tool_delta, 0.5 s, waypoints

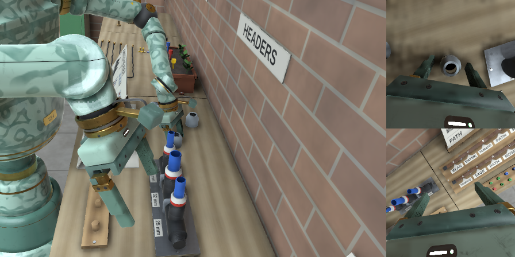R -41 367 372, 42 90 -9, -20 -1 -98, 110. L 20 658 943, 29 95 -12, -36 -1 -93, 74. Base. Camera 672, 7 54 84, 99 -12 0

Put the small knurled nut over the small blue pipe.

R500500500 L499500504501500500462 B500500500
